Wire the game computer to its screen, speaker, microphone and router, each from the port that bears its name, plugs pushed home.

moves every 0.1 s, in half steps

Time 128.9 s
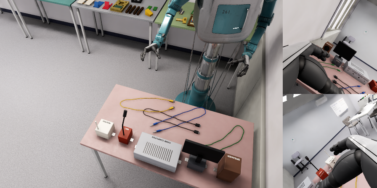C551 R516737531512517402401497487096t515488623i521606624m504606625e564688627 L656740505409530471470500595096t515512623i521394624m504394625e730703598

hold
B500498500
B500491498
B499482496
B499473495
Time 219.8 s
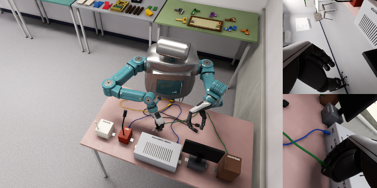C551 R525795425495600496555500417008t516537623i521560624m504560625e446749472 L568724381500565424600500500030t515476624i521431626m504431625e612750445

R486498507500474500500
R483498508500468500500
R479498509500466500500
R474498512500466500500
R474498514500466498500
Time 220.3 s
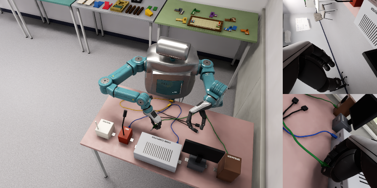C551 R520795427496600495577500436008t516537623i521560624m504560625e439750478 L568724381500565424600500500030t515476624i521431626m504431625e612751445

R476498514500466498500
R479498511500466500500
R482498508500466500500m500494498
R486498507502470500500
R490500506501478502500
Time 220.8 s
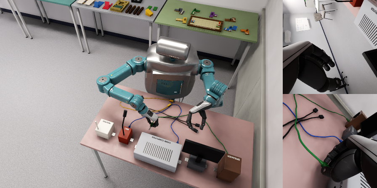C551 R515794430498600495592499461007t517537623i521560624m504559625e436752482 L568724381500565424600500500030t515476624i521431626m504431625e612751445

R495500503500488502500
hold
hold
hold
R495516495500498500500e500500500
R492534490498496501500
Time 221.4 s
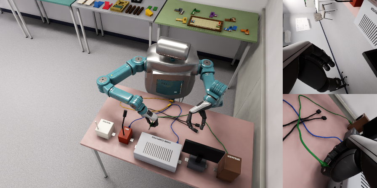C551 R514795430498600494593500464007t517537623i521560624m504559625e435753482 L568724381500565424600500500030t515476624i521431626m504431625e612751445

R489544485493496502500
R488544482493496502500
R488532482493496502500
R490520483495496503500
R495508488
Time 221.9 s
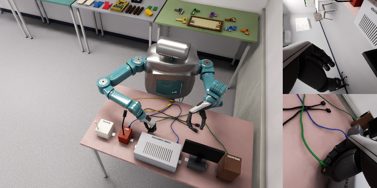C551 R511805425496599489595500468007t517537623i521560624m504559625e436757482 L568724381500565424600500500030t515476624i521431626m504431625e612750445

R497502489t500515495
R496500491
R496500491
R495498488
R494498484
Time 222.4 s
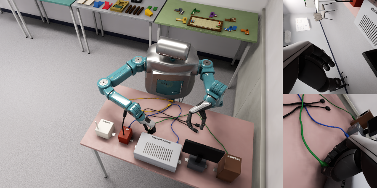C551 R510805422496599489595500468007t516537623i521560624m504559625e436757482 L568724381500565424600500500030t515476624i521431626m504431625e612750445

R492500483
R492500483
hold
R498502493
hold
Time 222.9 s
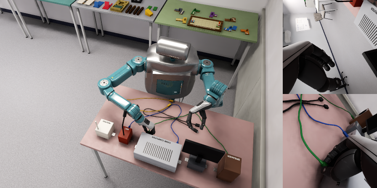C551 R509805420496599489595500468007t517537623i521560624m504559625e437757481 L568724381500565424600500500030t515476624i521431626m504431625e612751445

hold
Rt499511496i500492498m500496498
R500500500t500504499i500497499m500499499
R501502502496500501500t500499500i500501500m500501500
R501504502491502502500
R503506505489502503500
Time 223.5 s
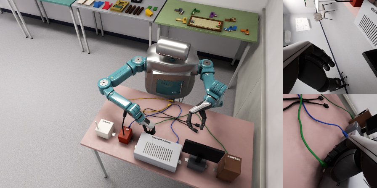C551 R509805420495599485595500468011t517535624i521561625m504560625e437757481 L568724381500565424600500500030t515476624i521431626m504431625e612751444

R502506507489500503500
R503504505493500502500
hold
R502502500
Rt499498500
Rt499497501i500497501
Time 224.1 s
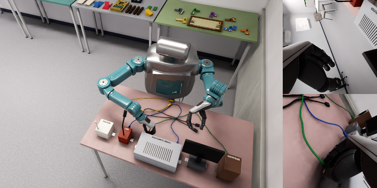C551 R510805420493598481595500467012t516534624i521561625m504561625e436757482 L568724381500565424600500500030t515476624i521431626m504431625e612751445

hold
Ri500496500
Ri500493499m500501500
Rt500502499i500498499m500501500
Rt501516495i499490496m500496498
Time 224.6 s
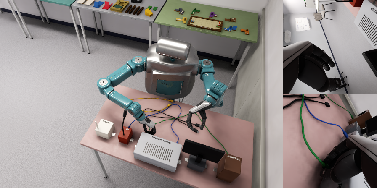C551 R510806420493598481595500467012t516532624i521557625m504561625e436757482 L568724381500565424600500500030t515476624i521431626m504431625e612750445

Rt503530488i499482492m500490496
R498500500501500502500t505537481i499475487m501487494
R499498496507496514500i498475487m501490495e518480478
R501496490512492528500t504535482i498475487m501489495
R500494485513490536500t504534483i498474487
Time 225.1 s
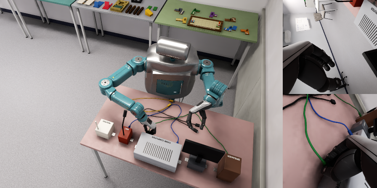C551 R509805420481597486595514472006t517536623i521557625m505558624e439754478 L568723381500565424600500500030t515476624i521431626m504431625e612750445

R498496485512492532500
R491496485502496507500
R487494486491498485500
R487494486495500497500
R492496483505502520500t500532483i497472486
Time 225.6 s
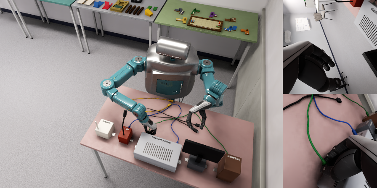C551 R509805419475596489595522476006t519538623i523558626m505559624e443753475 L568723382500565424600500500030t515476624i521431626m504431625e612751445

R495498480510502534500
R495498480509502531500
R493496486500502508500
R490496489490502481500
R486494490486500467500
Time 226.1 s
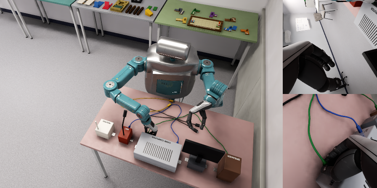C551 R508806417469595491593528476006t517538623i521559626m505559625e448751471 L568723381500565424600500500030t515476624i521431626m504431625e612750444

R486494490485500463500e450520543
R486494490483498463500t500530484i498471484m500487493
R486494490484496465500
R486494488489496477500
hold
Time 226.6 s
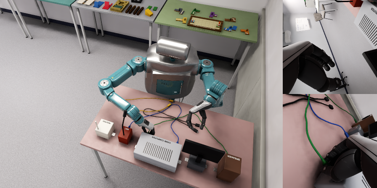C551 R508806417495598481598501478006t518538623i522559626m505559624e438757480 L568723381500565424600500500030t515476624i521431626m504431625e612751444

hold
hold
R496496493t498523490i497477490m500490496
R497498495t499508497i499492497m500497498
R497498497t500499500i499501500m500501500
Ri499501500m500501500
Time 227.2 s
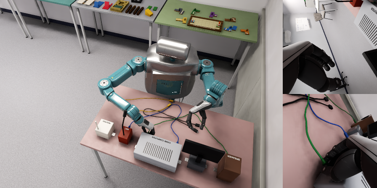C551 R508805417495598480597500478008t519537623i523560626m505560624e437758481 L568723381500565424600500500030t515476624i521431626m504431625e612751444

Rt499499500i499501500m500501500
Rt499500500
R500496500t499497499i500503499m500503499
R500492506t499497500i500502499
R504486516498504500500t498490500i500509498m500509500
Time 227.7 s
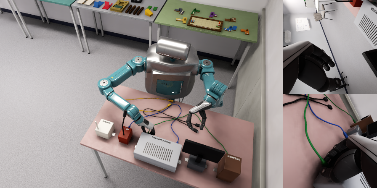C551 R508805417495598480597500478014t518534623i523564626m505563624e437757481 L568724381500565424600500500030t515476624i521431626m504431625e612751444

R508480525496506501500t498491501i499507499m499507501
R511472538495508503500t498493501i499505500m499504501
R512464550493510502500i499500501
R506458566493512502500t499498501
R497450576493510502500t499499500
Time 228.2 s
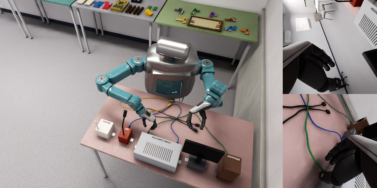C551 R510796428492596475595500470030t516525624i521570626m505569625e432753487 L568724381500565424600500500030t515476624i521431626m504431625e612751444

R482450578495510503500e468472552
R471452573496510501500e463474565
R462462560496510501500
R460472545495510503500
R465482530495510503500
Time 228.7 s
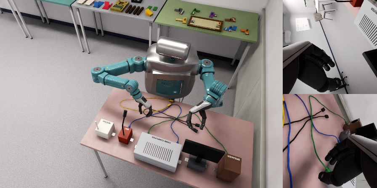C551 R502785445487595470592500461030t515524624i521569626m505569625e423748503 L568724381500565424600500500030t515476624i521431626m504431625e612751445

R477490519496508501500
R487494509
hold
hold
hold
hold
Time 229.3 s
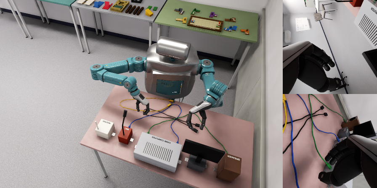C551 R498784448486594469591500458030t515524624i521569626m505569625e422748508 L568724381500565424600500500030t515476624i521431626m504431625e612751445

hold
R500498498
hold
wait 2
B499498499
B498493497
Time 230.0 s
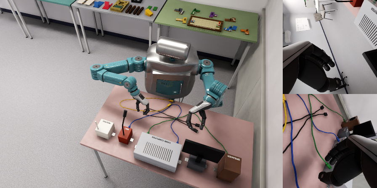C551 R498783448486594469590500457030t515524624i521569626m505569625e421748508 L568724381500565424600500500030t515476624i521431626m504431625e611750445

B495485494
B492477490
B489470486
B487463483
B485457481
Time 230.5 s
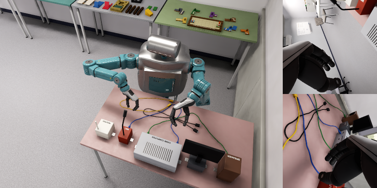C551 R478783458484594470588500453030t515524624i521569626m505569625e406748519 L544724388496565424600500495030t515476624i521431626m504431625e593750448

B483451479
B481446476
B479443474
B478440473
R500500500 B477437472
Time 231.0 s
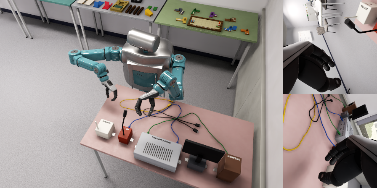C551 R439783481481594471583500445030t515524624i521569626m505569625e375748548 L498724405489565425599500485030t515476624i521431626m504431625e554750460

B477435471
B476435471
B476436471
B477437471
B478439473
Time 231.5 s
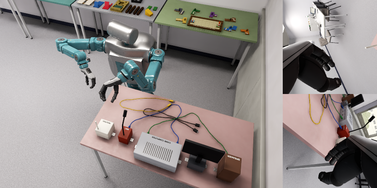C551 R397783512478594474576499436030t515524624i521569626m505569625e341748586 L447724430481565426597500474030t515476624i521431626m504431625e510750478

B479442474
B481446476
B483451478
B485457481
B487463483
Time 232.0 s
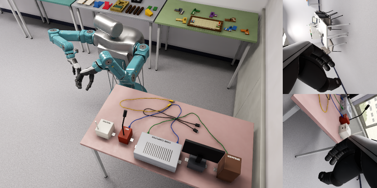C551 R367783538476594476571499429030t515524624i521569626m505569625e317748618 L410724452475565428594500466030t515476624i521431626m504431625e475750496

B489469486
B491476489
B494484493
B497492497
hold
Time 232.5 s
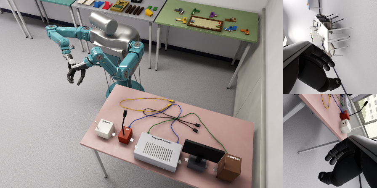C551 R358783549476594476569499427030t515524624i521569626m505569625e309748632 L398724461472565429593500463030t515476624i521431626m504431625e462750504

hold
hold
hold
hold
L516500502e518502492
L534500505e537504485
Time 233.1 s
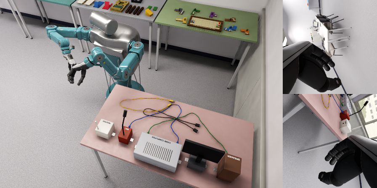C551 R358783548476594476569500427030t515524624i521569626m505569625e309748632 L400724461472565429593500463030t515476624i521431626m504431625e464751503

L556500508e557506479
L571500512e563512481
L591502515e568518484
L603504516e586516485
L610506515502492500500e611510487
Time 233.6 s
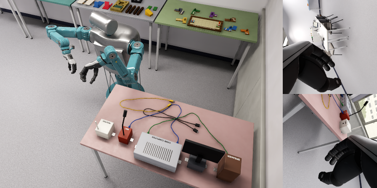C551 R358783548476594476569499427030t515524624i521569626m505569625e309748632 L420724464472564429593500464030t515476624i521431626m504431625e481754499

L609508517503484503500e623508494
L607512519505478505500e620508506
L607514519505474505500e612510514
L607514519504472507500e598516521
L605518518506470508500e602516530
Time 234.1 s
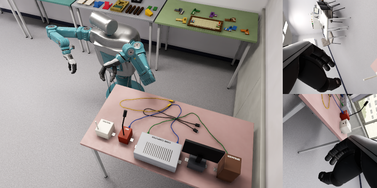C551 R358783548476594476569499427030t515524624i521569626m505569625e309748632 L449727470484565426598505483030t515476624i521431626m504431625e512757501

L605522518506470508500e609510542
L604524520505472505500
L602528520505472505500
L600532519505472505500
L600534519504470507500e572534564
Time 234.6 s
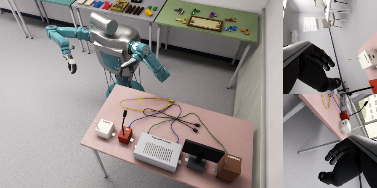C551 R358783548476594476569499427030t515524624i521569626m505569625e309748632 L477734475499567426599512510030t515476624i521431626m504431625e538762515

L598536519504472507500e543552550
L598542519505472505500e526562544
L596548518507470506500e519564546
L596552520507470506500e516566551
L594556520505470505500e512568557
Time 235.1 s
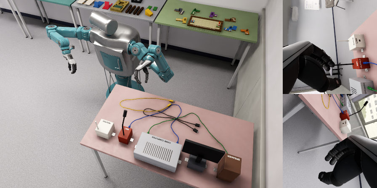C551 R358783548476594476569499427030t515524624i521569626m505569625e309748632 L503745481513570430592518535030t515476624i521431626m504431625e546778528

L592560519505470505500e513568563
L590564519506468508500e510564573
L586568520506468508500e509562585
L584570519505470505500e507558595
L580574518505470505500e501554601
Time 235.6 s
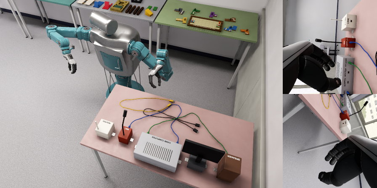C551 R358783548476594476569499427030t515524624i521569626m505569625e309748632 L527762487526574438578522559030t515476624i521431626m504431625e548796549

L576578519505470505500e485556591
L573580521505470505500
L569584520504470507500
L563588518504470507500
L560586517504472507500
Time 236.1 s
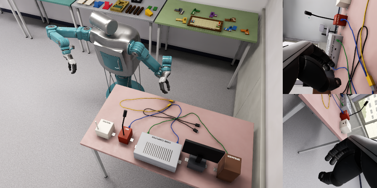C551 R358783548476594476569500427030t515524624i521569626m505569625e309748632 L546784492537578450557524579030t515476624i521431626m504431625e539811569

L550576515505472505500
L538564512505472505500
L525548506505476505500
L516534504503480505500
L508518502
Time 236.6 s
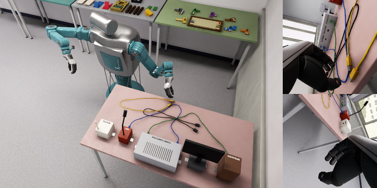C551 R358783548476594476569500427030t515524624i521569626m505569625e309748632 L556800495543582462537523590030t515476624i521431626m504431625e529818577

hold
hold
L494502499509500506500t500498500i500503500m500503500
L488508497515500512500m500501500e519490476
L485514494522500518500t501490498i500508498m500503499e522486469
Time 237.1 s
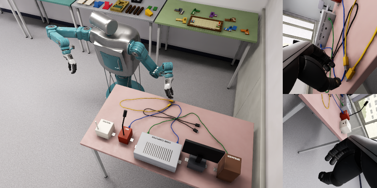C551 R358783548476594476569500427030t515524624i521569626m505569625e309748632 L555801496539586467534519592027t515475624i521433626m504432625e531817576

L483520494526498521500t500497500i500501500m500502500
L483522494529498522500t500494499i500505499m500503500
L487524495529500522500t499503501i500498501m500501501e536474480
L493524496524500519500e538472497
L497524497519500515500t500503501e534474511
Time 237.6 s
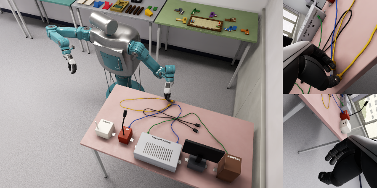C551 R358783548476594476569500427030t515524624i521569626m505569625e309748632 L551808495522597490531503595021t515471624i521436625m504434626e539811570

L499522498510500509500e521484516
L500522500i500499500e507494520
L500522500e497502518
L500518500
L500510500
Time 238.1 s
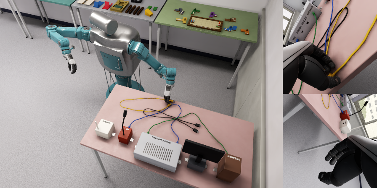C551 R358783548476594476569499427030t515524624i521569626m505569625e309748632 L550813495518598494531500595023t515472624i521435625m504434626e541809574

hold
hold
L504504501
L506500500
L513500497i500498501
L520500495t500499500i500499500m500501500
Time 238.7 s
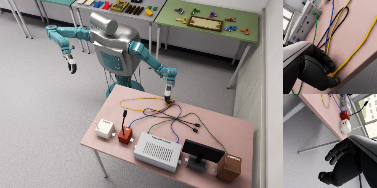C551 R358783548476594476569500427030t515524624i521569626m505569625e309748632 L551813494518598494531500595023t515472624i521435625m504434626e542809573

L522500493t500495499i500503499m500502499
L520502493t500498500i500502500m500501500
L514504495m500501500
L505506497
Lt500501500
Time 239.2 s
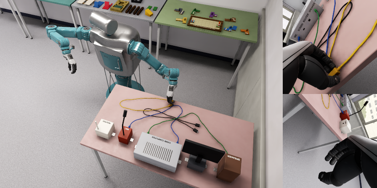C551 R358783548476594476569499427030t515524624i521569626m505569625e309748632 L555813493518598494532500595018t515470624i521437625m504437625e543808572

L502508500
Lt500497500i500502500m500503500
Lt500495500i500504500m500505500
Lm500505500
Lt500495500i500505500m500505500
Lt500501500i500506500m500500499
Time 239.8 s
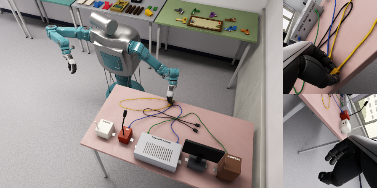C551 R358783548476594476569499427030t515524624i521569626m505569625e309748632 L555813493518598493532501595012t515467625i521439626m504441626e543808572

Lt500494498i500504499m500502499
Lt501485494i499509496m500505497
Lt502476491i499514494m500508497
L500506502t502476490i499515493m500509496
L498492501t502477491
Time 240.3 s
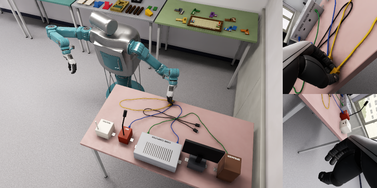C551 R358783548476594476569500427030t515524624i521569626m505569625e309748632 L555813493518598493531501595009t515465624i521441625m504442625e543808572

L492476500
L474458496498510500500t502480493i500513495m501507497
L454450493496522499500t501484495i500510497m501506498
L431452487494530499500e527470484
L414456482495536497500e528468480
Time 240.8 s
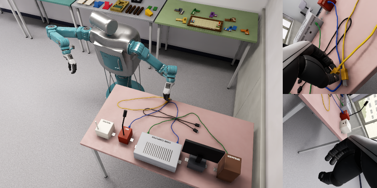C551 R358783548476594476569500427030t515524624i521569626m505569625e309748632 L546803491518598489544502590009t515465624i521441625m504441625e547803569

L402466479495540497500t501483494i499511496m500507497e518476470
L400472479494540499500t502480492i499513495
L398480478494538499500t502478491i499514494m500508496
L399482476495538497500t502477491i499515494m500509496
L397486474495540497500
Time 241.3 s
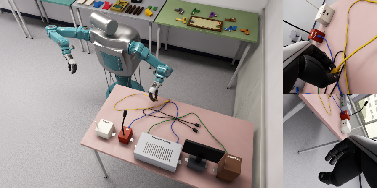C551 R358783548475594476569500427030t515524624i521569626m505569625e309748632 L520796485516596479572503569009t515465624i520441625m504442625e550797558

L397490474497540497500i500515494
L398492472497540497500
L398492472499540498500e497458431
L398494470500540498500e494448426
L399496468500538498500e494428424
